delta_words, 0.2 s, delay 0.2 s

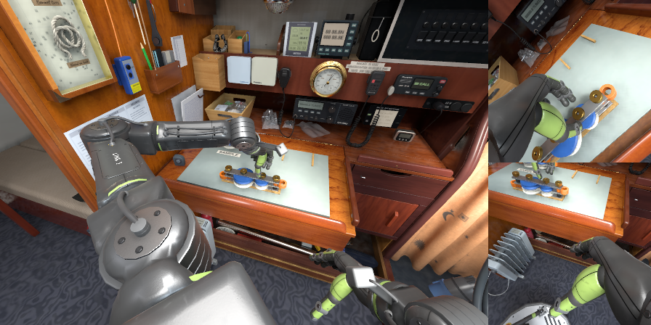R 155 464 165, -51 86 5, 29 12 95, 96, tips 15 -12 123, 21 106 124, 4 106 125, -13 107 122, -28 104 102. L 64 438 509, 1 100 2, -51 2 -86, 36, tips 15 -22 124, 24 -72 126, 7 -72 125, -10 -41 66, -22 -39 60. Base. Head 59 38. Camera 528, 0 62 78, 100 0 0

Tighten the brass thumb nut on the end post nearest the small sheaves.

R right 0 L right 6 up 6 near 1 ccw 7 close 1t500500500i500500500m500500500r500500500l500500500 B500500500
